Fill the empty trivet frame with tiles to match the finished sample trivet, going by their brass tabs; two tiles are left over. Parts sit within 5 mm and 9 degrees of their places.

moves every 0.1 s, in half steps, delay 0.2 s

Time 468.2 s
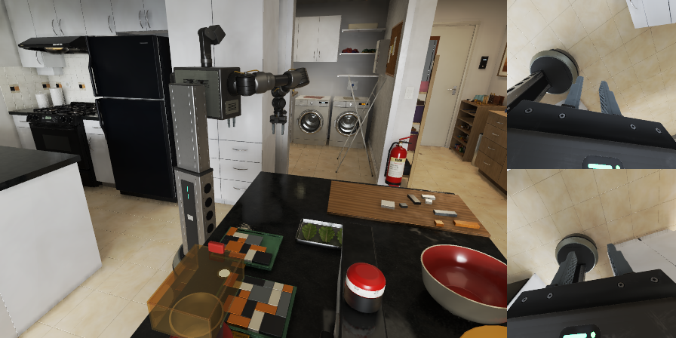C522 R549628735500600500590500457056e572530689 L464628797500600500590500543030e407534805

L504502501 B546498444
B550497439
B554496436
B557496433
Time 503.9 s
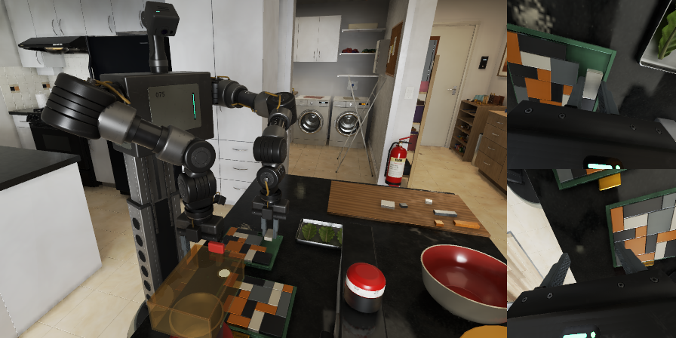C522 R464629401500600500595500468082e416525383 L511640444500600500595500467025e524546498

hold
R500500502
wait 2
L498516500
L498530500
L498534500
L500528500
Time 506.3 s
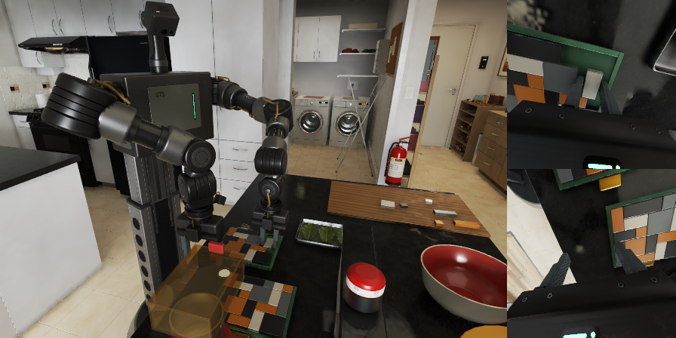C522 R464629401500600500595500468082e416525383 L511648443496600502594504467030e521552496

L496494501505500519500
L492496501
L485498504
L481500507
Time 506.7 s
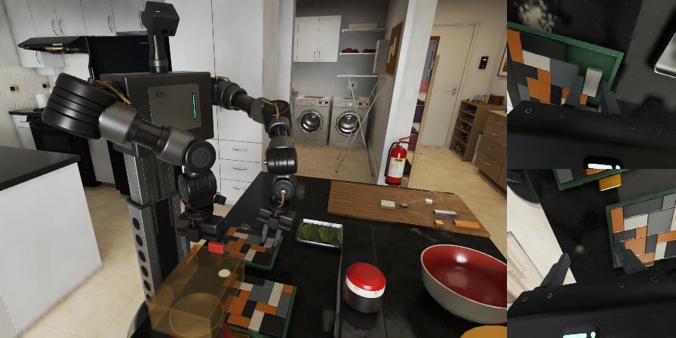C522 R464629401500600500595500468082e416525383 L510646443480598506593520468030e520552495

L481500507
L487500506
L492500503
hold
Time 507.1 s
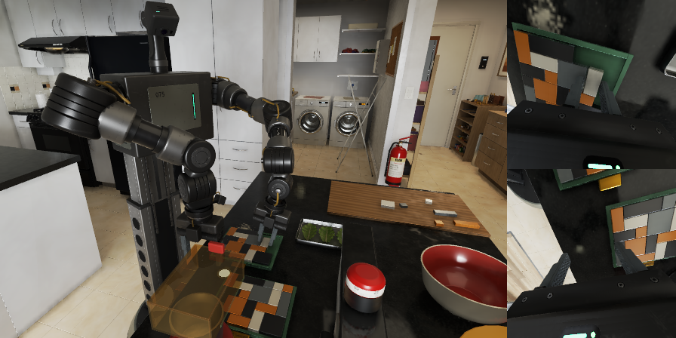C522 R464629401500600500595500468082e416525383 L507646445481598506593520468030e521552496

L500500500
R503498504 L504498499
R519498517 L506488499
R535498529 L508472501500500498500
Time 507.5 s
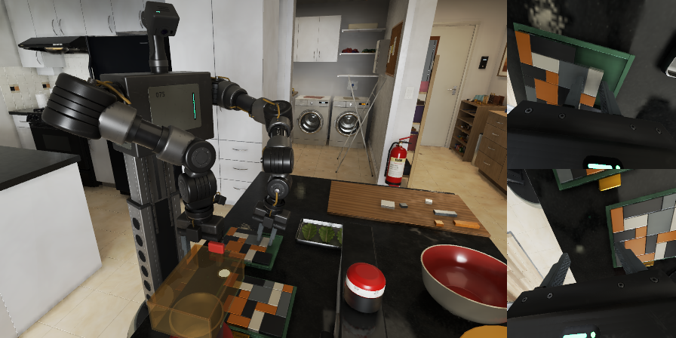C522 R464629401500600500595500468082e416525383 L507646445481598506593520468030e521552496

R530500524 L516444514499500494500
L527424530496500488500e550430535
L541426554496500485500e562422559
L553446577495500483500e570438574
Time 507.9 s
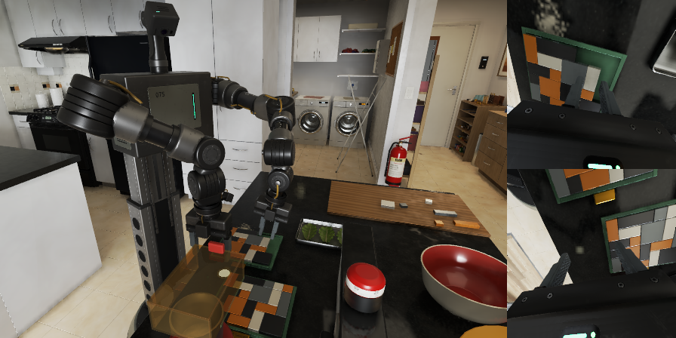C522 R469629405500600500595501468082e421525385 L509638446484598506593517468030e523549498

R498498500 L563470589496500485500e570462586
L567488593496500485500e562474587
L568498595496500488500
L565498591
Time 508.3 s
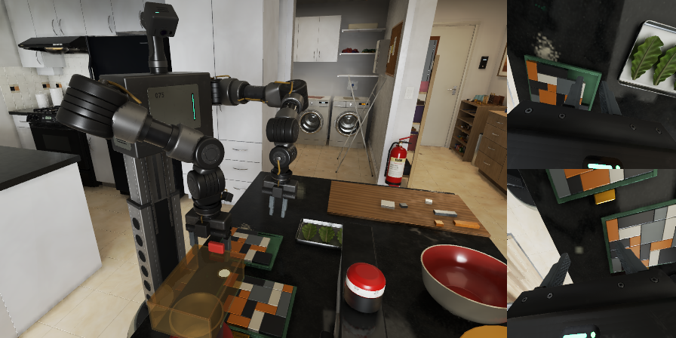C522 R468628405500600500595500468082e421525386 L522629463497600501595503468030e540535516

L555498582500500498500
L545498570
L532500552
L524500535
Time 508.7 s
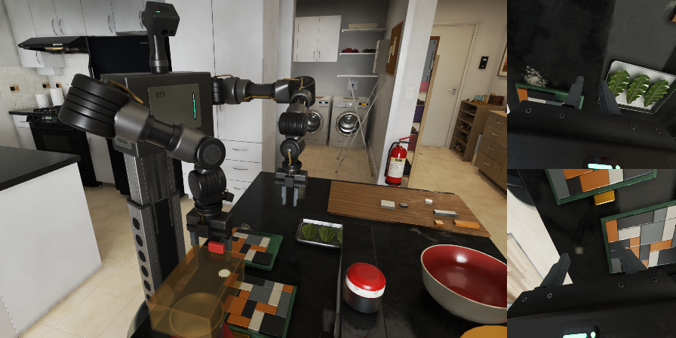C522 R469628405500600500595500468082e421525386 L534628480500600500595500468030e549534533

L513500516
hold
hold
L498500500
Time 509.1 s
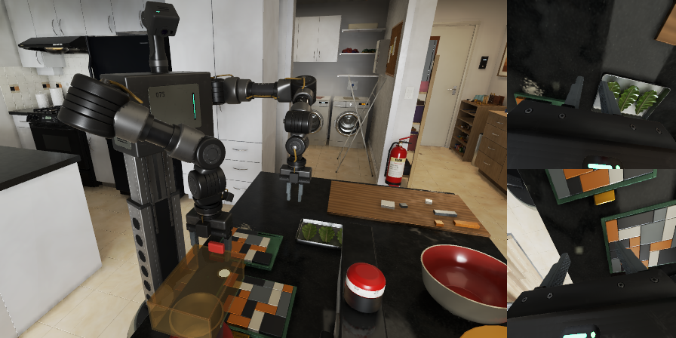C522 R469628405500600500595500468082e421525386 L537628485500600500595500468030e550534538

hold
B498500503
B491500510
B481500522
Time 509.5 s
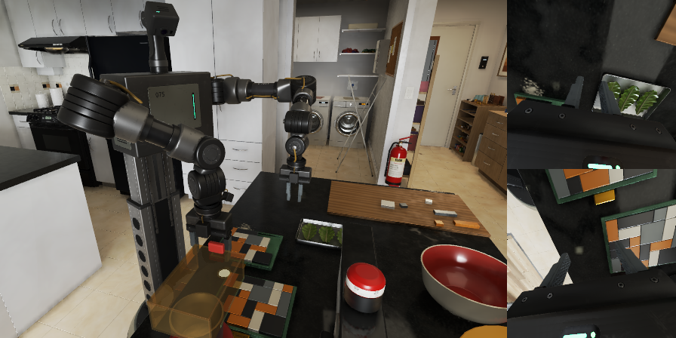C522 R469628405500600500595500468082e421525386 L537628485500600500595500468030e550534538

R497496507 L497496507 B471499534
B462498545
R497494509 B453498554
R499496506 L497498507 B446497560
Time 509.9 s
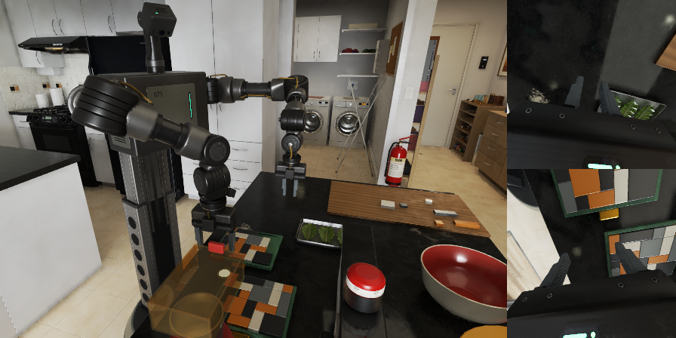C522 R472629418500600501597501477082e426525395 L532629504500600500597501477030e540534559

B439496569
B434496575
B431495578
R496496503 L494496503 B431495580
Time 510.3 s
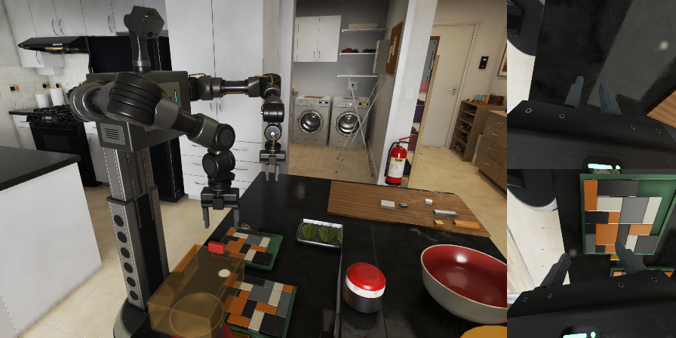C522 R472629444499600500600501494082e431525410 L517629539499600500600501494030e520534589

B430495581
B431495578
B434495575
B438496570
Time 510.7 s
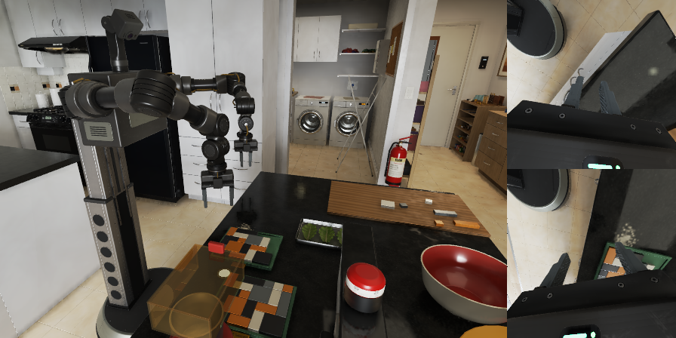C522 R465628479500600500598500517082e433525436 L487628582500600500599500517030e478534630

B446497561
B452497554
R503504495 L505502495 B460498546
B470498533
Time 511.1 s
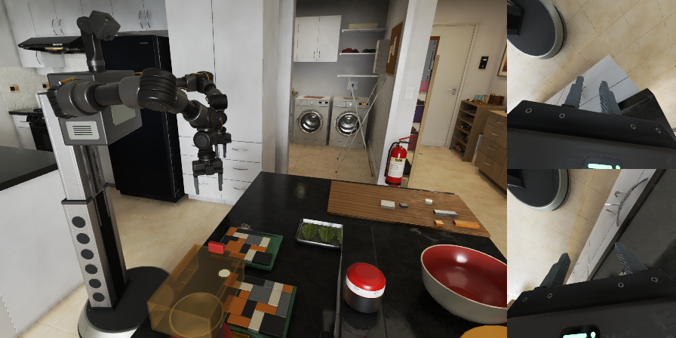C522 R453628506500600500593500537082e430525458 L453628611500600500593500536030e434534658

R503502495 B480499522
R505504495 L506502497 B490499511
L507502495 B500499505
R505504495 B509499510
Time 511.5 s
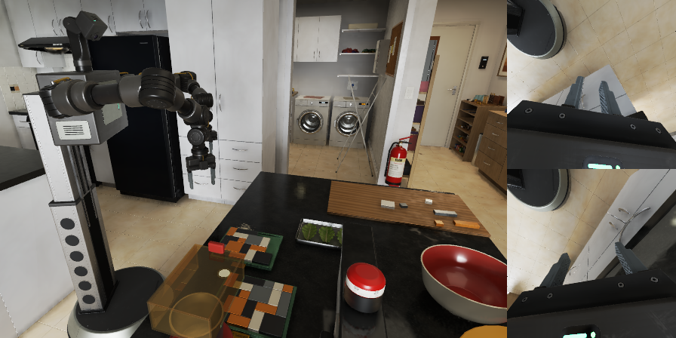C522 R445628517500600500589500545082e426525470 L436628622500600500589500545030e408534669

B517500521
R505500503 B524500532
R502500510 L499502508 B531501540
R501500508 L499502508 B538501547
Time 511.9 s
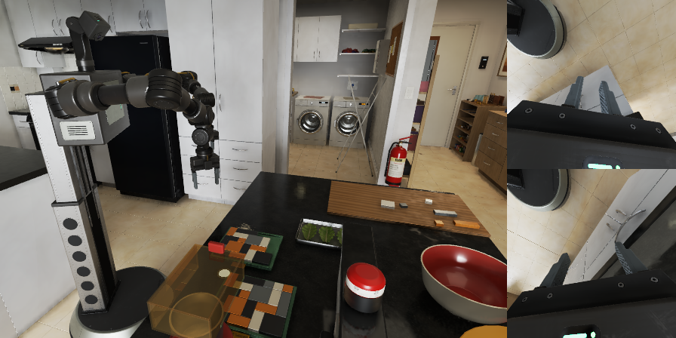C522 R451628520500600500588500548082e431525472 L440628625500600500588500547030e410534670

B544502554
B550503561
R504502501 B556503567
B561504570
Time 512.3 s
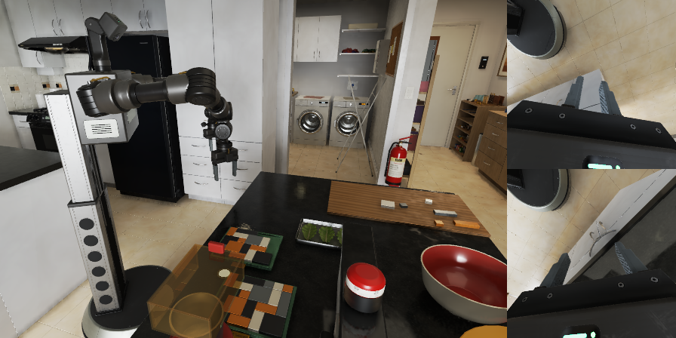C522 R475628546500600500579500561082e464525496 L446628648500600500580500561030e409534689

B564505574
L499502504 B567505579
R496498503 B570506580
B570506581
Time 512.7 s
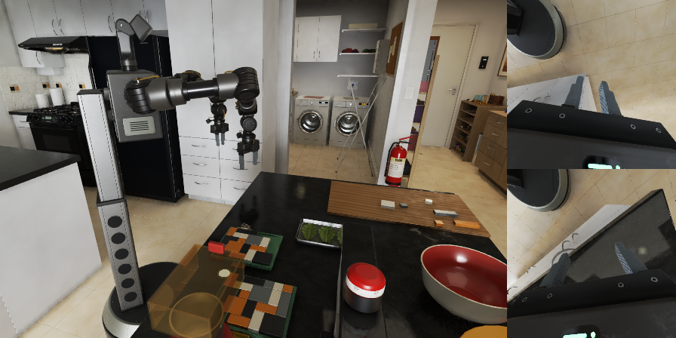C522 R497629580500600500567500574082e491526524 L451628675500600500567500574030e407534705

L498500502 B571506581
B571506579
B570506577
B568505575
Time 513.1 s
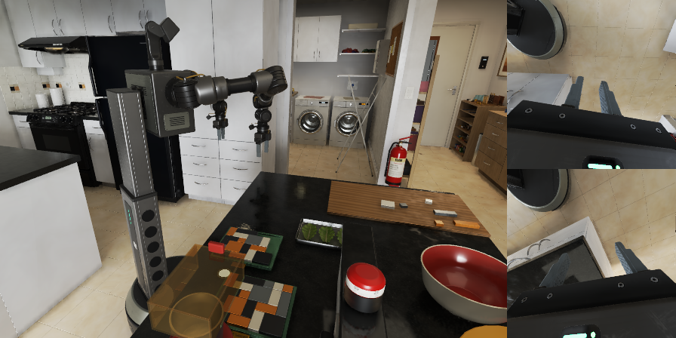C522 R517629636500600500545500589082e530525586 L447628714500600500545500589030e396534735

B564505570
B560505567
B557504563
B551503554
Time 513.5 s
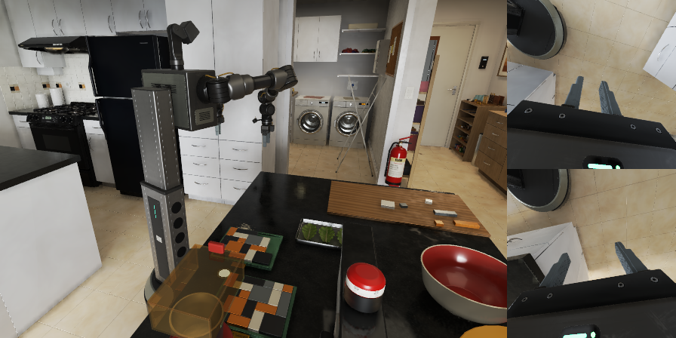C522 R522629684500600500524500597082e545525638 L437628745500600500525500597030e383534754

B545503548
L501498496 B539503543
B532502535
B524502525
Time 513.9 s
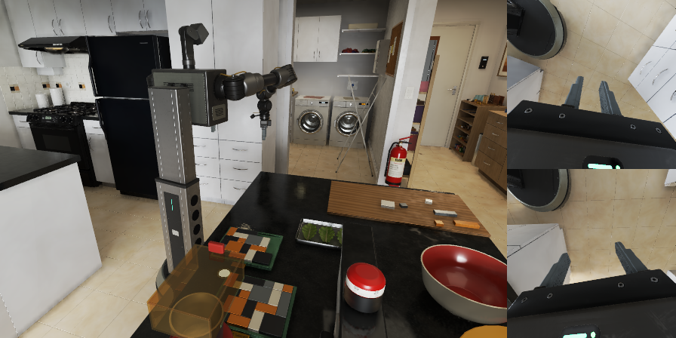C522 R520629718500600499509501600082e550525675 L427629766500600500510500600030e371534766

R501498494 B516501517
L503496493e508492499 B509501509
L503496493 B504501503
B503501498
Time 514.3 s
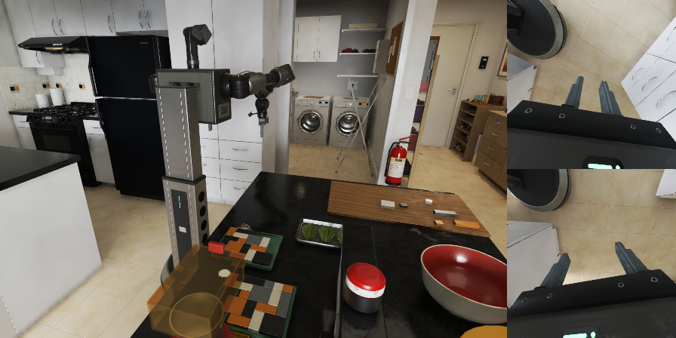C522 R518629730500600499504501600082e550526690 L422629773500600499504501600030e368533770

B507501494
B512501488
B516501481
B521501474
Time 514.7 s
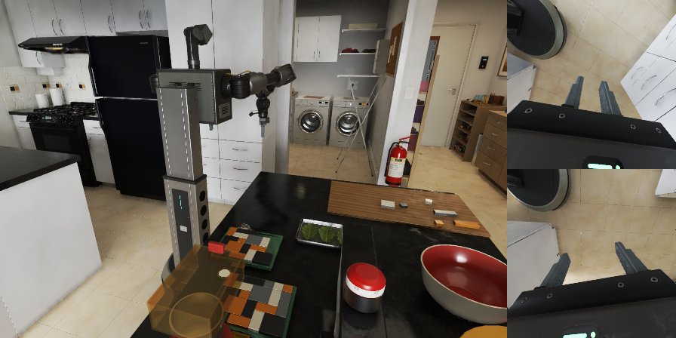C522 R520628730500600500505500600082e552526690 L425628774500600500506500600030e371533773

R506502499 L504500501 B525500469
B529500462
L504500499 B532499457
R500500500 B537499452
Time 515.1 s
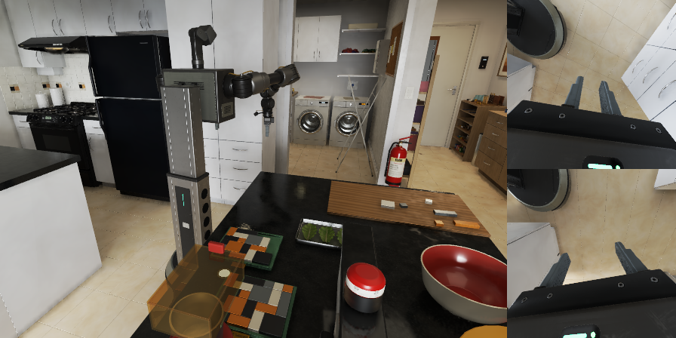C522 R531628733500600500512500599082e560526690 L439628783500600500512500599030e385533785

B540498448
B544498445
B548497442
B551497439
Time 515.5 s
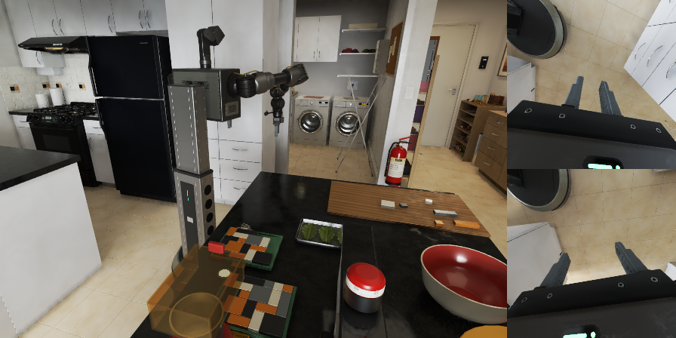C522 R547628732500600500523500597082e570525688 L462628793500600500523500597030e404533798

R502500498 B554496435
B557495434
L504500499 B560495432
B562495433
